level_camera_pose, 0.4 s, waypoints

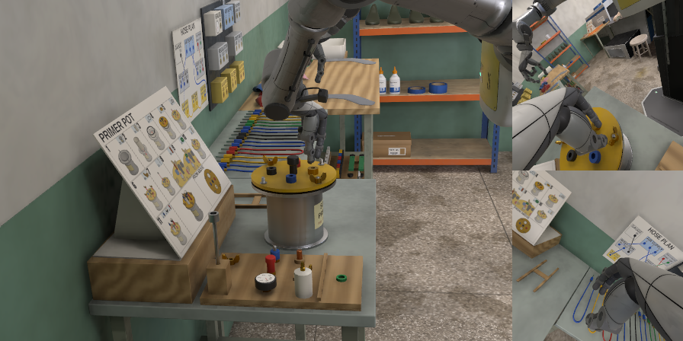R 122 384 1842, 0 100 0, -99 0 16, 44, tips 14 20 134, 26 81 135, 7 81 136, -11 44 71. L 101 457 1367, 0 100 0, -48 -1 -88, 6, tips 16 -34 135, 17 -67 135, 7 -47 80, -11 -43 71. Base. Camera 687, -2 34 94, 100 6 0
R531596710500600500401500516044t500500500i500500500m500500500r500500500 L525614592500600500452499412006t500500500i500500500m500500500r500500500 B500500500

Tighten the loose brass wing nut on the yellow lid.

R531596710500600500401500516045 L523611594500600500491500400007t500500499m500501500 B500500499
